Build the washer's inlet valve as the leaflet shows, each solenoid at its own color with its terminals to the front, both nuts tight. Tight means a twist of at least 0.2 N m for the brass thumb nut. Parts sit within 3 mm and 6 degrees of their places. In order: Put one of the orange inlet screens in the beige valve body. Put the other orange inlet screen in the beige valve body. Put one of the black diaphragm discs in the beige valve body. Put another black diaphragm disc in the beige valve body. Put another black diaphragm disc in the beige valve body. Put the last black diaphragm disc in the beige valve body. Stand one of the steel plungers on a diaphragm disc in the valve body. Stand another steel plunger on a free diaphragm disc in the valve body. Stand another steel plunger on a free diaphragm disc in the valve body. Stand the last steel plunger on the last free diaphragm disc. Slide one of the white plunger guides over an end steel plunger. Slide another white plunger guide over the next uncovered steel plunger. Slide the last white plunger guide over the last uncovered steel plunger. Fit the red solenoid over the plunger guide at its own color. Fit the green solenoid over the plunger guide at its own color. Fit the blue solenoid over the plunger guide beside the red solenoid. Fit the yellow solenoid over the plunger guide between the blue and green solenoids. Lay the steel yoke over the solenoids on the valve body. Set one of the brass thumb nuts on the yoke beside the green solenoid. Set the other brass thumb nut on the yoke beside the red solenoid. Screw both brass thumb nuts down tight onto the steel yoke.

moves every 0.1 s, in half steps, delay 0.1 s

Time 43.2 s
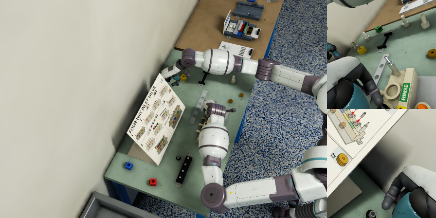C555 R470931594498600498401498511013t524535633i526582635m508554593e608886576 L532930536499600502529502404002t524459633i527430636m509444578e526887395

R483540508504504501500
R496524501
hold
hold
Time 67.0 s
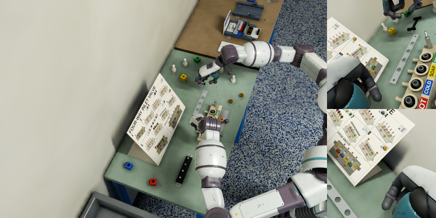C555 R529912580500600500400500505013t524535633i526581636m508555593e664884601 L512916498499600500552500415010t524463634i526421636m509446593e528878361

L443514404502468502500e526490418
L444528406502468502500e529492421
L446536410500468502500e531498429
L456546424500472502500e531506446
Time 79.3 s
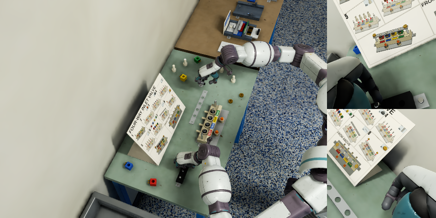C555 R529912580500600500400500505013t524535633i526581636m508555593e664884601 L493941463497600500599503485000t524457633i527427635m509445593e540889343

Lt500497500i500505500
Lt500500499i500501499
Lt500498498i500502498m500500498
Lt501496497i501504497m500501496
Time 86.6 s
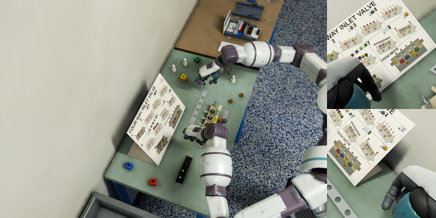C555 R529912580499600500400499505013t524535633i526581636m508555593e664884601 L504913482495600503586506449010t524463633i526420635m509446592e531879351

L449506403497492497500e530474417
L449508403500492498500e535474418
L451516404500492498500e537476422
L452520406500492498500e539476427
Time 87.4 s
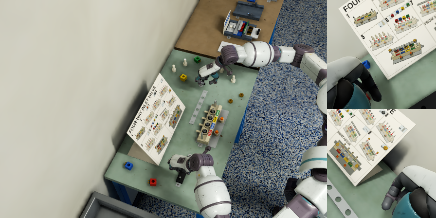C555 R529912580499600500400499505013t524535633i526581636m508555593e664884601 L485923446498600502591503459010t524463633i526420635m509446592e545870322

L489550478
L494538491
L498520498
hold
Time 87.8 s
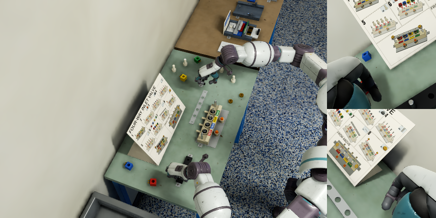C555 R529912580500600500400500505013t524535633i526581636m508555593e664884601 L483931443498600501591502460010t524463633i526420635m509446592e547873321

hold
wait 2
L502506502
L505514505
L508522508498500500500
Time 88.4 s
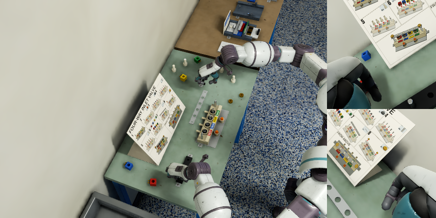C555 R529912580500600500400500505013t524535633i526581636m508555593e664884601 L484932443498600501592502460010t524463633i526420635m509446592e547873321

L509524510
L508528508
L505528505
L503524503
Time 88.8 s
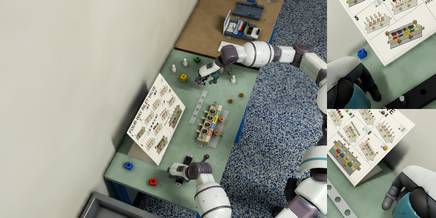C555 R529912580500600500400500505013t524535633i526581636m508555593e664884601 L485937445498600501592502460010t524463633i526420635m509446592e547876323

L502518502t500498500i500502500
L502512500t501495500i501505500
L500508500
Lt500496500i501505500
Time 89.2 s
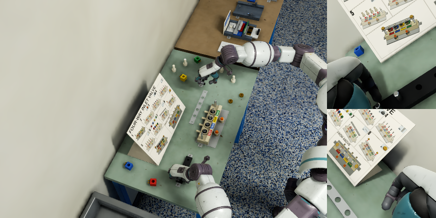C555 R529912580500600500400500505013t524535633i526581636m508555593e664884601 L485941445498600501592502460005t524460633i527423635m509446592e548878323

Li501505500
Lt499498500i500505500
Lt500497500i500505500
Lt500501500i500502500
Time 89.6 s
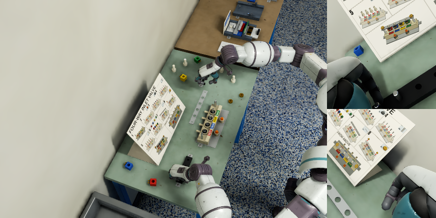C555 R529912580500600500400500505013t524535633i526581636m508555593e664884601 L485941445498600501592502460000t524457633i527429636m509446592e548878323

Lt500499499i500501499
Lt501497498i501503498m500500497
Lt501495497i501504497m500501496
hold
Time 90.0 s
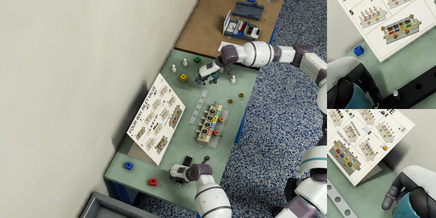C555 R529912580500600500400500505013t524535633i526581636m508555593e664884601 L485941445498600501592502460000t524457633i527430635m509446591e548878323

Lt501495498i501505498m500500496
L500496500m500500496
L500482500m500500496
L503462503m500500496e493480497
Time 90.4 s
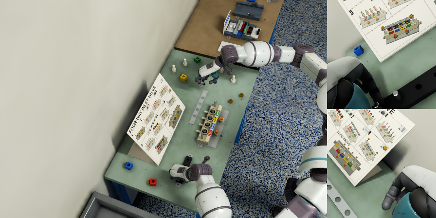C555 R529912580500600500400500505013t524535633i526581636m508555593e664884601 L485940445498600501592502460000t524456632i528431635m509446586e547877323

L510446516500502500500
L516436535500506500500m500500496
L530438561500512500500
L540442583500516502500
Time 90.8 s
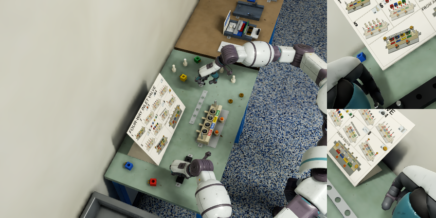C555 R529912580500600500400500505013t524535633i526581636m508555593e664884601 L488929450497600501590503457000t524456632i528431635m509446581e544875326

L547454596498518502500m500498498e461508562
L550460599498520502500e459508571
L552466601500520500500e460512575
L554474600500520500500e463518580
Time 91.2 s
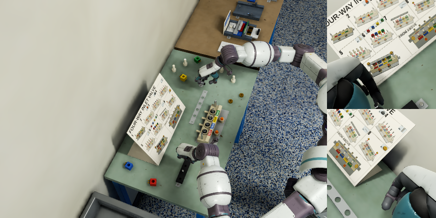C555 R529912581500600500400500505013t524535633i526581636m508555593e664884601 L498919469496600501584504445000t524456632i528431635m509444579e536877341

L550474603500518502500e464516584
L550476603502520502500e469512587
L553482605502520502500e472514591
L555486604500520502500e474514594
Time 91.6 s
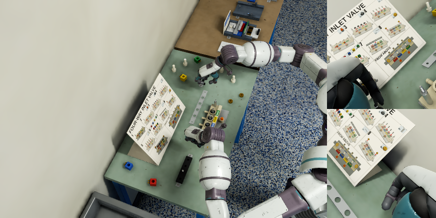C555 R529912580500600500400500505013t524535633i526581636m508555593e664884601 L509915490495600502575505434000t524456632i528431635m509444579e529880359

L555494604500518502500e479514597
L552502601500518502500e485514594
L548516594502518502500e493518584
L541530581502516502500
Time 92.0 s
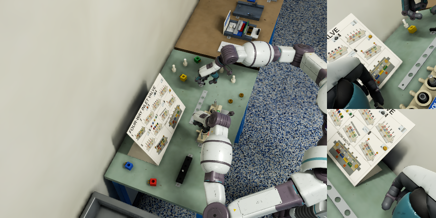C555 R529912580500600500400500505013t524535633i526581636m508555593e664884601 L520914512494600502565506425000t524456632i528431635m509444579e525883379

L532546560502512502500
L522556542502508500500
L511556522502506500500
L504542507
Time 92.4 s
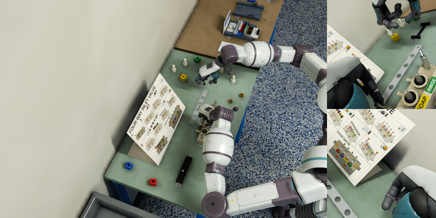C555 R529912580500600500400500505013t524535633i526581636m508555593e664884601 L526924524494600503559506420000t524456632i528431635m509444579e527889387

L500524500
hold
hold
hold
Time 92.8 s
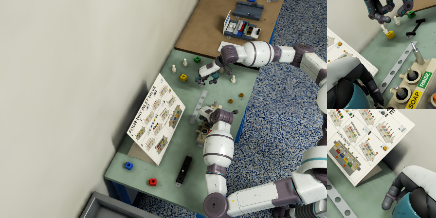C555 R529912580500600500400500505013t524535633i526581636m508555593e664884601 L526928524494600504558507419000t524456632i528431635m509444579e528891386

L502502500502500502500
L504504499
L504506499
L500506500e498498498
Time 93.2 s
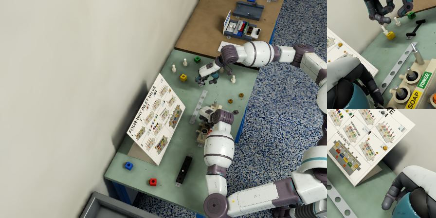C555 R529912580500600500400500505013t524535633i526581636m508555593e664884601 L527928524493600505558509419000t524456632i528431635m509444579e529892385

L500508500e498498498
L500508500e500500498
L500506500
L500506500
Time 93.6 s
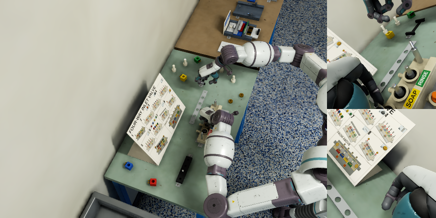C555 R529912580500600500400500505013t524535633i526581636m508555593e664884601 L527930524493600505558508419000t524456632i528431635m509444579e529892385

L500510500
L500510500
L500508500
L500506500
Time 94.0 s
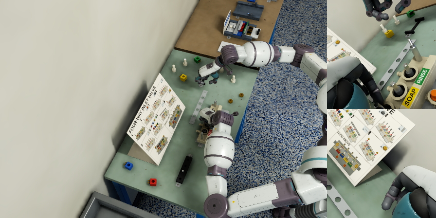C555 R529912580500600500400500505013t524535633i526581636m508555593e664884601 L527932524493600505558508419000t524456632i528431635m509444579e529893385

hold
hold
R495502513 L500500500t500497499i500504498
R487506532500504500500 Lt500499500i500501500
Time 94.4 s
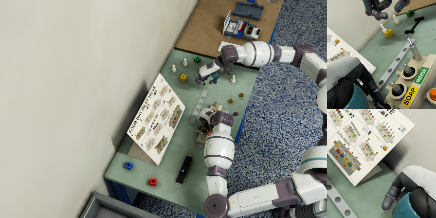C555 R529912580500600500400500505013t524535633i526581636m508555593e664884601 L527932524493600505558509419000t524456632i528431635m509444579e529893385

R480508554500510500500 Lt500501500i500499500
R475512569500514500500
R468512585500520502500 Lt500501500i500499500
R464514592500526502500 L500500500t500501500i500499500
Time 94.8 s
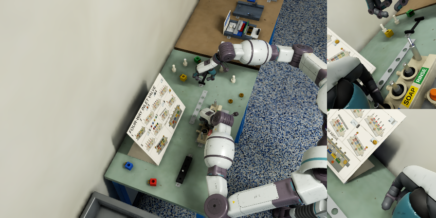C555 R524914592500600500401500512013t524535633i526581636m508555593e660885601 L527932524493600505558508419000t524458633i528430635m509444579e529893385

R463514597500528502500 Lt500503500i500497500
R463514597502528502500 L500496500t500506500i499492499m500501504
R463514597502526502500 L498484500t500504501i499494500m500500507
R463512599503528503500 L498468500t500500501i499498500m500500507
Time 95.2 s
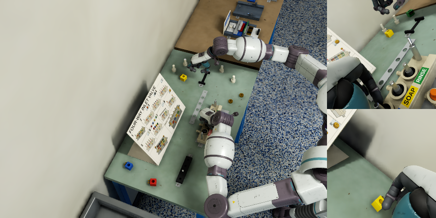C555 R517917612499600500405500531013t524535633i526581636m508555593e653885599 L527931524493600505558508419007t524462633i527424635m509445581e529892385

R463512599503528503500e455492492 L494452491500498500500t500501500i499498500m500500508
R463514599502528502500 L491446478500496500500i499498500m499500506
R461514597504528501500 L477444454500490500500m499501505e490466463
R462518593505526503500 L464454432500486498500i500499500m500501503e493468444
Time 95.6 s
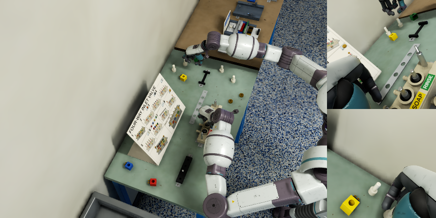C555 R509920633499600499413499549013t524535633i526581636m508555593e641883596 L525922521492600505560509421009t524463633i526421635m508445590e527887382

R467520581505522503500 L454464416499484496500m500500502e498470429
R474524567502516502500 L450474407499482496500m500500501e504476419
R482524545502510502500 L449480403498480498500e509476416
R490522527 L447486401498480498500e516476416
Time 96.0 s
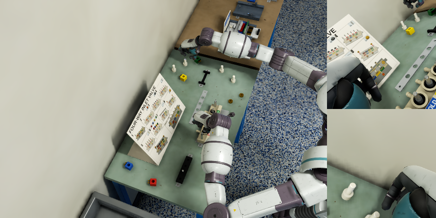C555 R503925649498600500420498560013t524535633i526581636m508555593e631882593 L515915503494600504570508429010t524463633i526421635m508446593e528882365

R496516511 L449490401497480497500e518478416
L449494401499480496500e522478417
L449500401500480498500e525478420
L447502401498480498500e527476422
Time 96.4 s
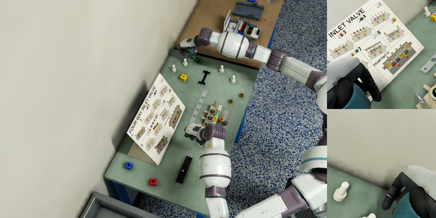C555 R502928651498600501421497561013t524535633i526581636m508555593e630882593 L505913483495600503579506439010t524463633i526421635m508446593e532877348

R500500500 L447512401497480497500e530480425
L447520405500480498500e533484431
L454534414500482498500e533490439
L460544425500484498500e532496450
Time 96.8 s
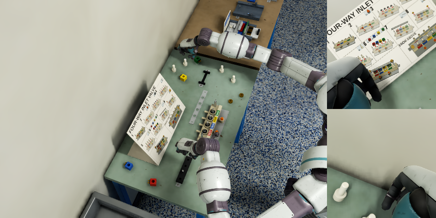C555 R502927651497600502421497561013t524535633i526581636m508555593e630882593 L494916463497600502587504451010t524463633i526421635m508446593e539874333

L471554443498486498500e525504466
L479560462498490500500
L489554480500494500500
L496540491
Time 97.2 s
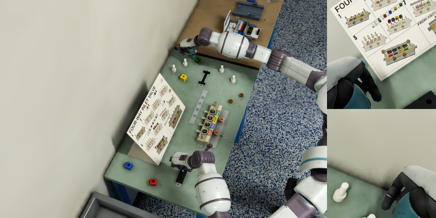C555 R502927651497600502421497561013t524535633i526581636m508555593e630882593 L488927452498600501591503459010t524463633i526421635m508446593e543876328

L500522498
hold
hold
hold
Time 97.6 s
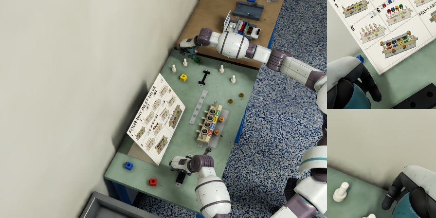C555 R502927651497600502421497561013t524535633i526581636m508555593e630882593 L488931452498600501592503460010t524463633i526421635m508446593e544877328

hold
R498508498 L500506502
R493516497 L503512505
R490524494 L506522509
R488526494502500498500 L507524511
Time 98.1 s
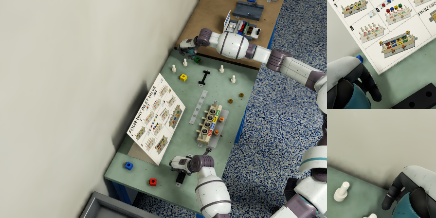C555 R501930651498600502421497561013t524535633i526581636m508555593e629883592 L488933453498600501591503460010t524463633i526421635m508446593e544878328

R488530494 L506528509
R490528494 L506528507498500500500
R496526499 L503524503
R498520500t500502500i500497499 L500516500t500498500i500501500
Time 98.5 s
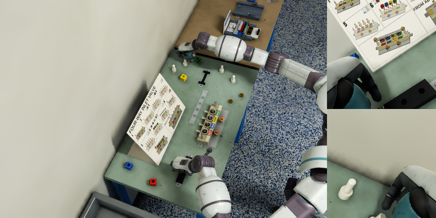C555 R499936650499600502421498561013t524535633i526581636m508555593e627884590 L489939454498600501591502460010t524463633i526421635m508446593e544881330

R500512500t501505500i501494499 L500510498t500495500i500505500
R500508500 L500508498
R500502500t500503500i500495500 L500504500i500505500
Ri501496500 Lt500498500i500505500
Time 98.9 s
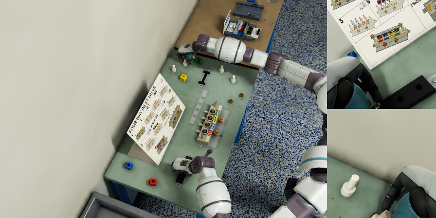C555 R499938650499600502421498561007t524539633i526576635m508555593e627885589 L489941454498600500591502460004t524460633i526424635m508446593e544882330

Rt500501500i501496500 Li500505500
Rt500503500i501495500 Lt500497500i500505500
Rt500500499i499500500 Lt500497500i500505500
Rt500502499i500499499m500500498 Lt501500500i500501499
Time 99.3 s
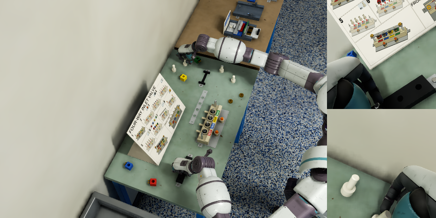C555 R499938650499600502421497561003t524540634i527572636m508555593e627885589 L489941454498600501591502460000t524457633i527430636m508446593e544882330

Rt501504498i501497498m500499496 Lt501498499i501502498m500500498
Ri501496498 Lt501496498i501504497m500501496
Rt501506498i501494498m500500496
Rm500500496 Lt501495498i501505498m500500496
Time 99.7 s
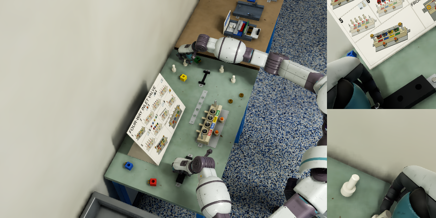C555 R499938650499600502421497561002t525541633i527572635m508554589e627885589 L489941454498600501591502460000t524457633i528431635m508446590e544882330

Rm500500496 L500498500m500500496
Rt500505498m500500496 L500484500m500500496e495486497
Rm500500496 L500466500t500495498m500500496
Rm500500496 L500442502i500505498m500500496
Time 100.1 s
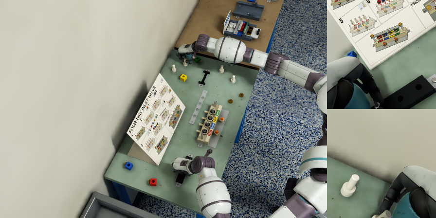C555 R499938650499600502421497561001t524541633i527571635m509554584e627885589 L489939454497600501591503460000t524456633i528431635m508446585e544879330

L503432505
Rm500501497 L511426520502504500500m500499497
L519434537502508500500
L532444560504512501500e475494534
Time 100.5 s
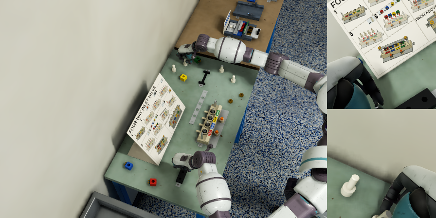C555 R499938650499600502421497561002t524541633i527571635m509555580e627885589 L491925457497600501591503458000t524456632i527431635m508446581e541876331

L543452578504514501500m500499498e468500550
L550462591504516501500e467510561
L551470595504516501500e469516569
L551478595504516501500e471518572
